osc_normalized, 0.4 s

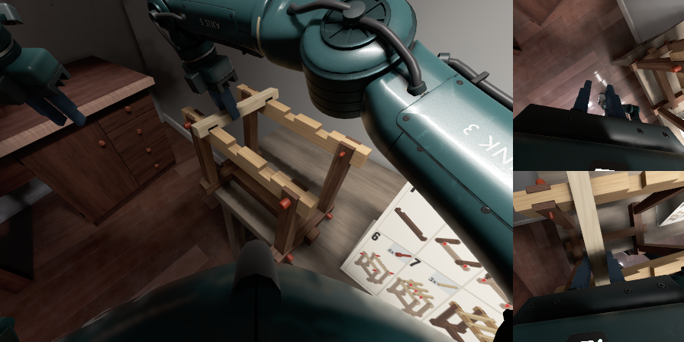R 532 61 1085, 4 -33 -94, -72 -66 20, 28. L 445 350 1127, 26 0 -97, 0 -100 0, 26. Base. Head 0 48. Camera 108 0 1352, 67 0 -74, 0 -100 0

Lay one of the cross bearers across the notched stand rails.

[0.014, 0.006, -0.020, 0.078, -0.082, 0.008, 1.00, 0.000, 0.000, 0.000, 0.000, 0.000, 0.000, 0.51, -0.001, -0.002, 0.000, 0.000, 0.000]
